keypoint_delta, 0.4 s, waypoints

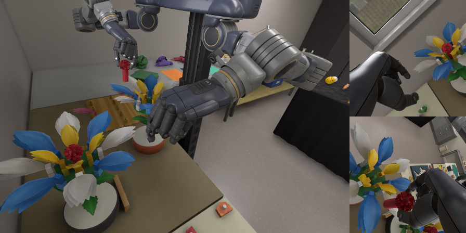R -169 216 635, -7 97 -24, 96 0 -28, 21, tips 15 22 124, 16 71 126, 7 45 62, -10 43 56, -22 42 51. L -2 220 247, -32 94 -12, 88 35 34, 19, tips 15 -23 125, 15 -71 126, 7 -44 75, -10 -40 66, -21 -39 59. Base. Camera 625, 5 57 82, 100 -9 0

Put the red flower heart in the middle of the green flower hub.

R570522514530501487502501508t500510498i500490498m500500500r500500500l500500500 L500500499497499499505502502t500500500i500500500m500500500r500500500l500500500 B500500500
